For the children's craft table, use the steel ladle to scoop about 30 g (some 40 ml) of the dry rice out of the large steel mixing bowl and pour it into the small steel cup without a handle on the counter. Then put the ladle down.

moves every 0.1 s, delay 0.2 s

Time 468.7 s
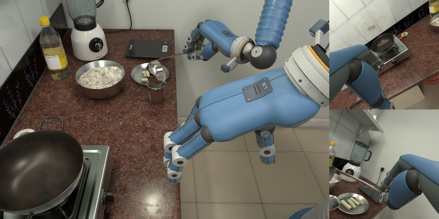C544 R530644485452575547465435568000t527559697i538583699m507583698r478584691e620543497 L532611334500600500600500499153t527517696i537333698m507332700r478331694e647473310

R485487450508487500500e480487457
R484489449508486501500e480485452
R483489447507486501500
R483490445507486501500
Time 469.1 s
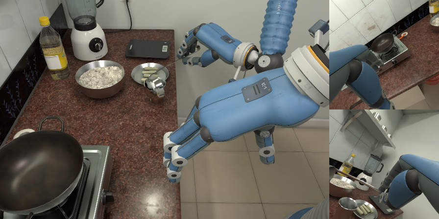C544 R523639467446569547453428552000t527559697i538583699m507584698r478584691e612535481 L532611334500600500600500499153t527517696i537333698m507332700r478331694e647473311

R483491444507486501500
R483492444507485501500
R483493443506485501500e490491454
R483493443506485501500r500499499e491492451
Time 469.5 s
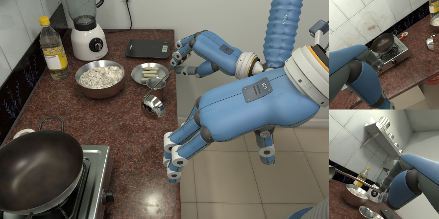C544 R516636449438565544447424537000t527559697i538583699m507584698r478584691e606531465 L532611334500600500600500499153t527517696i537333698m507332700r478331694e647473311

R483493442506486501500
R484495442506487500500
R483498442505487499500
R484501443505488498500
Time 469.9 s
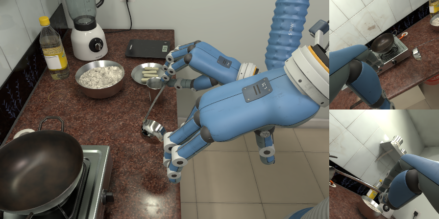C544 R508634424429560537441421517000t527559697i538583699m507584698r478585691e603528447 L532611334500600500600500499153t527517696i537333698m507332700r478331694e647473311

R484504444505489497500
R486509446505490495500e497506462
R487516450504492493500e499505457
R490525459503496491500
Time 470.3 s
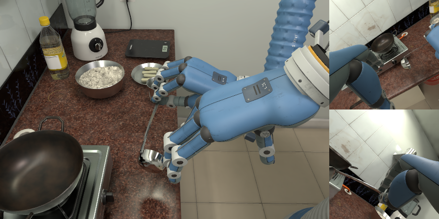C544 R501635403427560532437422502000t527559697i538583699m507584698r478585691e601529434 L532612334500600500600500499153t527517696i537333698m507332700r478331694e647473311

R493533468502499489500
R494538478499502486500
R494539485496502484500
R493535495492503483500
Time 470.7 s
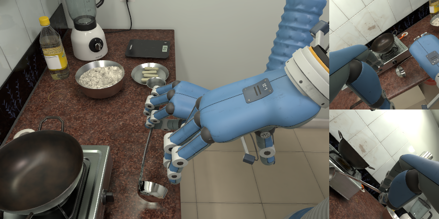C544 R496647388434567533428431495000t527559697i538583699m507584698r478585691e601532420 L532612334500600500600500499153t527517696i537333698m507332700r478331694e647473311

R494531502488502483500
R495525508485502484500
R496523511483502485500
R497522511483502486500
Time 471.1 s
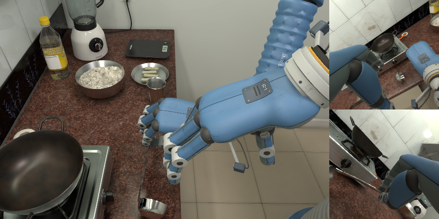C544 R494661386452583529414449504000t527560697i538583699m507584698r478585691e599537420 L532612334500600500600500499153t527517696i537333698m507332700r478331694e647473311

R497523511483502486500
R498524509483501486500
R498525508483501487500r501500500
R499522507484500489500
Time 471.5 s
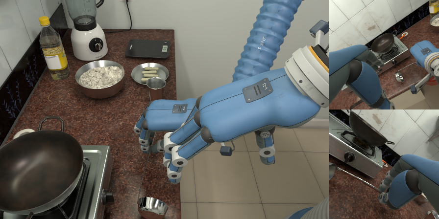C544 R494672388470595511406468516000t527560697i538583700m507584698r478584691e598539432 L532611334500600500600500499153t527517696i537333698m507332700r478331694e647473311

R499518505486500492500
R500512503490500495500
R501507502493500497500
R501502501
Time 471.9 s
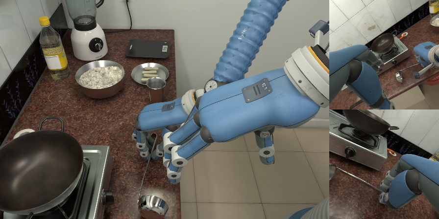C544 R493681389484599493403486520000t527560697i538583700m507584698r479585691e598544442 L532612334500600500600500499153t527517696i537333698m507332700r478331694e647473311

hold
hold
hold
hold
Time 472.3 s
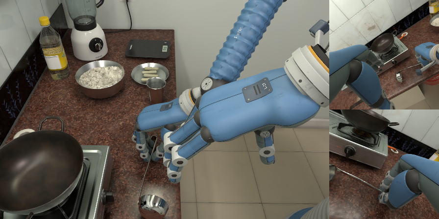C544 R493682389486598489403489521000t527560697i538583700m507584698r479585691e598546445 L532611334500600500600500499153t527517696i537333698m507332700r478331694e647472311

hold
R502499501
hold
hold
hold
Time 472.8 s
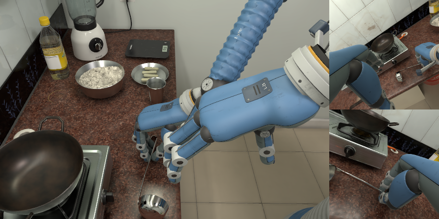C544 R493682389486598489403489521000t527560697i538583700m507584698r479585691e598546445 L532612334500600500600500499153t527517696i537333698m507332700r478331694e647473311

hold
hold
hold
Rt502521493i498485494m501493496r499500500
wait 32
Rm500494497r500501501
hold
hold
hold
hold
hold
hold
hold
hold
hold
hold
hold
hold
hold
hold
hold
hold
Rt502517495i499488496m500495498
Rt501506498i500495498m500498499
Rt500499500i500501500m500501500r500501500
Rt500498500i500502500m500502500r500502500
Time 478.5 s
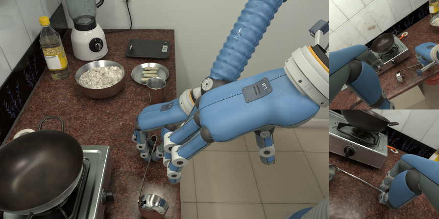C544 R493682389486598489403489521000t527560697i537584700m508584699r478586692e598547445 L532611334500600500600500499153t527517696i537333698m507332700r478331694e647473311

Rt500497500i500503500m500503500r500504500
Rt500497500i500505500m500504500r500505500
Rt500489500i500512499m500514500r500512501
Rt500488500i500513499m500515500r500513501
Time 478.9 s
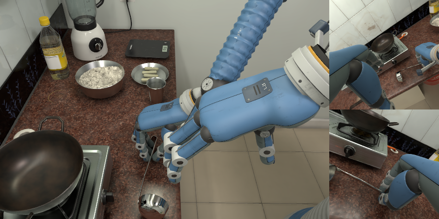C544 R493682389486598489403489521004t526556697i537586700m508587699r478589692e598547445 L532611334500600500600500499153t527517696i537333698m507332700r478331694e647473311

Rt500492500i500513500m500513501r500511501
Ri500508501m499506501
Rt500500501r500503500
hold
